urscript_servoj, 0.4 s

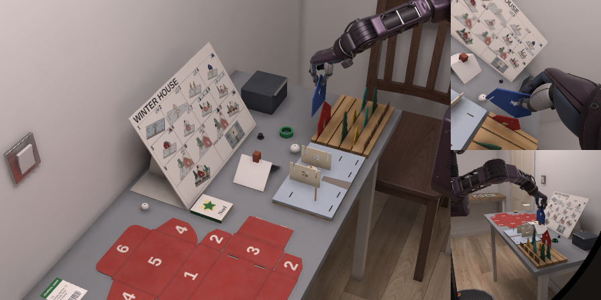R joints 117 38 -115 107 70 -53 64, 555 -81 227, 8 1 -100, 96 26 7, 0, tips 12 32 105, 20 43 105, 5 44 105, -8 35 47, -18 35 43. Torso joints 630. Base. Camera -381 1155 1242, 57 -53 -63, -71 -71 -5
servoj([2.0424, 0.6595, -2.0123, 1.8641, 1.2279, -0.9298, 1.1136])
rq_move(255)
set_thumb([0.012, 0.032, 0.105])
set_index([0.020, 0.043, 0.105])
set_middle([0.005, 0.044, 0.105])
set_ring([-0.008, 0.035, 0.047])
set_little([-0.018, 0.035, 0.043])
set_torso([0.630])
set_base([0.000, 0.000, 0.0000])

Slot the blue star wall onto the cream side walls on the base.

servoj([2.0190, 0.4191, -1.9631, 1.9116, 1.1476, -1.0521, 1.4260])
set_thumb([0.014, 0.045, 0.100])
set_index([0.018, 0.037, 0.103])
set_middle([0.004, 0.038, 0.102])
set_ring([-0.008, 0.036, 0.047])
set_little([-0.018, 0.034, 0.043])
